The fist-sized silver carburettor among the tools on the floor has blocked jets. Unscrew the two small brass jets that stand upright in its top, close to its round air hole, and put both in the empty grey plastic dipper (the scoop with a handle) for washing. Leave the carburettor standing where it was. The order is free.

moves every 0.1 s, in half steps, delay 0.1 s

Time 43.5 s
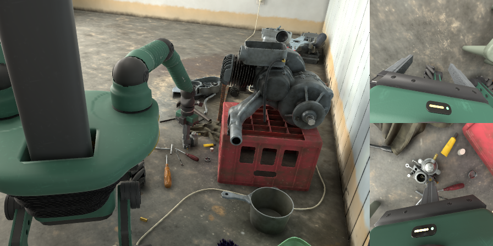C531 R510745607500600500579500439000e481613571 L344697561500600500599500515110e349555537

R489472502500610500500
R490486503500620500500
R489496504500622500500
R490500507500622500500
R492514511500622500500
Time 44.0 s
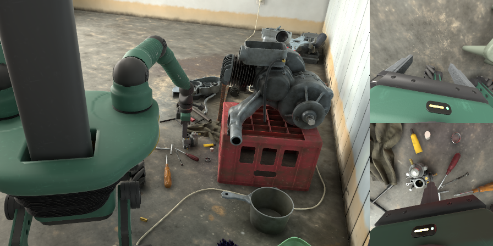C531 R507741608500600500490500400000e474611573 L344697561500600500599500515110e350555537

R494528511500606500500
R499520502500522500500
R503506492501432498500
R506504489501386498500e518492499
R508504489500376500500
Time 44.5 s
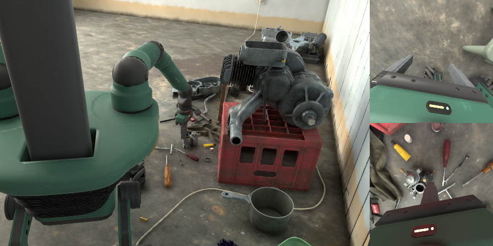C531 R507745608500600500470500405000e472617573 L344697561500600500599500515110e349555537

R512504491499376502500
R512504494499376502500
R512504497500376500500
R511500498500392500500
R503486500500474500500
